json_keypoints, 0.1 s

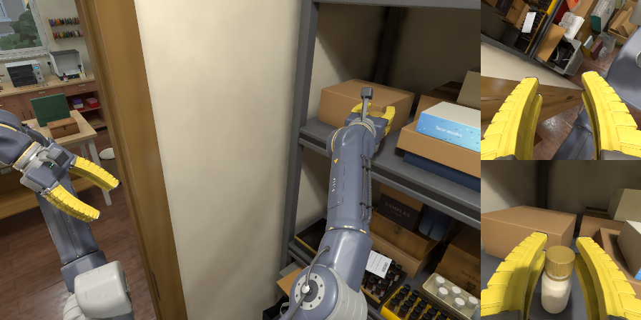R 850 27 1711, 94 35 2, 35 -94 0, 40. L 123 195 1614, 60 -31 -74, -72 -62 -32, 61. Camera 77 -423 2038, 48 71 -51, 83 -56 -1
{"right": {"points": [738.1, -14.6, 1708.7, 839.9, 55.6, 1710.7, 861.0, -0.8, 1710.7]}, "left": {"points": [50.8, 232.2, 1702.7, 93.6, 170.3, 1600.8, 151.8, 220.4, 1627.1]}}

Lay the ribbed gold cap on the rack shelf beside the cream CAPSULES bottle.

{"right": {"points": [738.0, -14.5, 1719.6, 840.9, 53.2, 1721.7, 860.1, 1.7, 1721.7]}, "left": {"points": [50.8, 232.3, 1702.7, 93.9, 170.6, 1600.9, 151.6, 220.4, 1627.0]}}
